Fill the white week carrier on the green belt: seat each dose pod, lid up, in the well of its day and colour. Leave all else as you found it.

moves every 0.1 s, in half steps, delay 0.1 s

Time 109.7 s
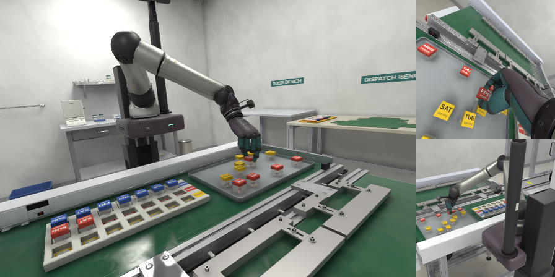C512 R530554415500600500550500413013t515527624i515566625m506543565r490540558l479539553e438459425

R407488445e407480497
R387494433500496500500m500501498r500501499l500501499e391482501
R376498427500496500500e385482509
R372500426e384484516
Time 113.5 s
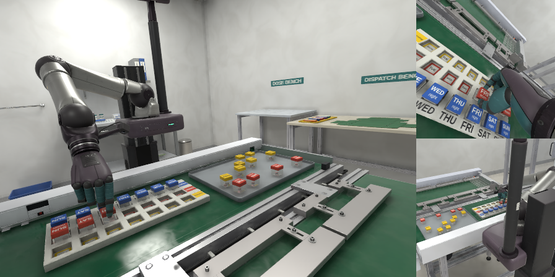C512 R437563358500600500559500419014t515527624i515566625m506545563r490542556l478541551e368471440

R500502503
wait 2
Rt500507498i501493498
Rt500499500i500499500
Rt500498500i500502500
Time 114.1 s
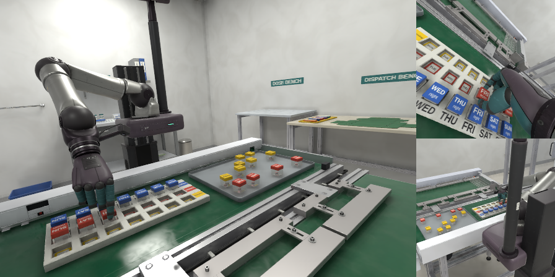C512 R437563359500600500559500419016t515525624i515567625m506545563r490542556l478541551e367472439

Rt500496500i500504500
hold
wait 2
Rt500496501
R500494503t500495501
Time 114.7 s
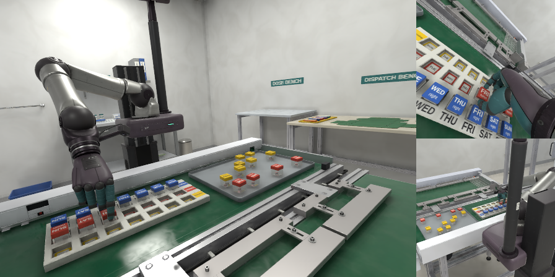C512 R437563358500600500558500419018t515525624i515571625m506545563r490542556l478541551e367472439

R500484503
R505472506t500495500
R515460510
R535460519t500501500m500499504r500499502l500499501
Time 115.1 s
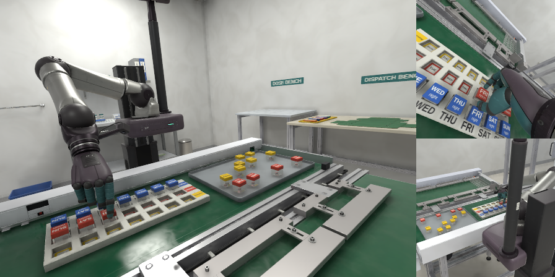C512 R438560359500600500558500419023t515520624i515571625m506545563r490542556l478541551e368469440

R559466530m500498507r500498506l501498505e531456495
R587478542m500498507l501499504e551450484
R610488555i500501500m500500506l501498504e574440477
R628494563m500501504r500500502l500499504e594438472
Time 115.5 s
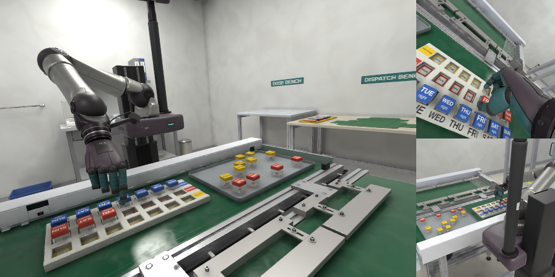C512 R448555364500600500558500419021t515521624i515571625m506543570r490540561l479540555e376461438

R635498568m500500502r500500502e601446470
R637500569m500500502r500500502l500501503e597466469
R637500569r500500502e590484467
R637500569r500500502e589498466
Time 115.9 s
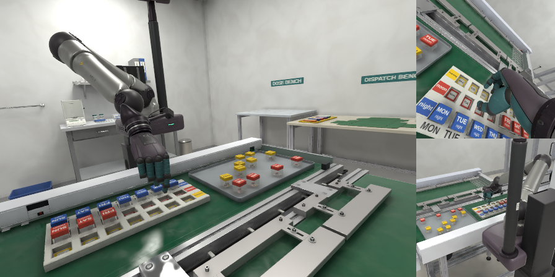C512 R475555376500600500559500419021t515521624i515572625m507543574r490540564l478539559e393454433

R637500569e589508466
R637502569e592516466
R635502568e597520469
R637500566499498499500e604522473
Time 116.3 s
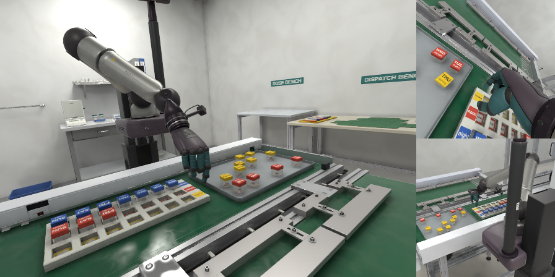C512 R496556386500600500559500419021t515521624i515572625m507543574r490540566l478539560e409456427

R638500568e608524478
R637502569e614526483
R635502568e618528491
R635502568e620530499
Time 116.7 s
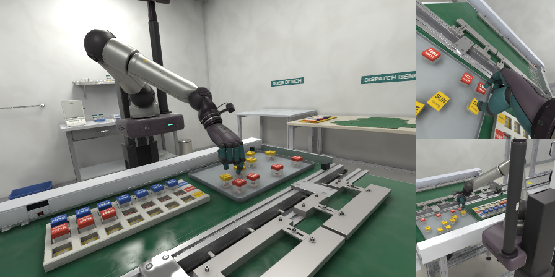C512 R521556398500600500559500419021t515521624i515572625m507543574r490540566l478539560e428460423

R635502568e621532506
R627502564e613534512
R610502555
R582500543
